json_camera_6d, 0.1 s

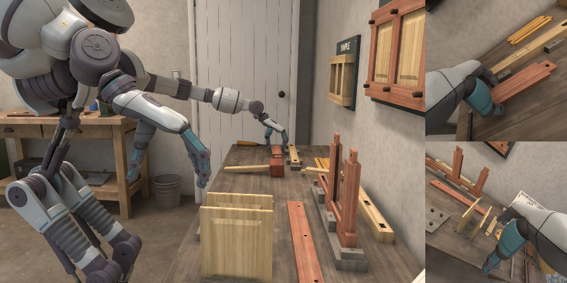R -89 64 612, 2 98 22, 98 2 -18, 119, tips 21 -14 152, 30 130 154, 6 130 155. L 364 29 1809, 2 97 22, -98 -2 18, 43, tips 21 -26 153, 34 -90 154, 9 -89 154. Base. Camera 466, -2 -98 -22
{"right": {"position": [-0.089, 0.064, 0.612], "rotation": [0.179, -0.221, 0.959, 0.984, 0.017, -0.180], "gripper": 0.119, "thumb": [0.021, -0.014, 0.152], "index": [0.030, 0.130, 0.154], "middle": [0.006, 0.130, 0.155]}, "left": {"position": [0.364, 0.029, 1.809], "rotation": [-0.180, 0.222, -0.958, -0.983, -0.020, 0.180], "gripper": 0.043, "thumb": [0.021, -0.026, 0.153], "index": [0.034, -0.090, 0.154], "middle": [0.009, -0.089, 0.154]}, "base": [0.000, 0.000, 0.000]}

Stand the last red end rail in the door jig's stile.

{"right": {"position": [-0.089, 0.064, 0.611], "rotation": [0.179, -0.221, 0.959, 0.984, 0.017, -0.180], "gripper": 0.119, "thumb": [0.021, -0.014, 0.152], "index": [0.030, 0.130, 0.154], "middle": [0.006, 0.130, 0.155]}, "left": {"position": [0.363, 0.000, 1.802], "rotation": [-0.181, 0.221, -0.958, -0.983, -0.020, 0.181], "gripper": 0.029, "thumb": [0.023, -0.051, 0.147], "index": [0.032, -0.076, 0.151], "middle": [0.009, -0.076, 0.150]}, "base": [0.000, 0.000, 0.000]}
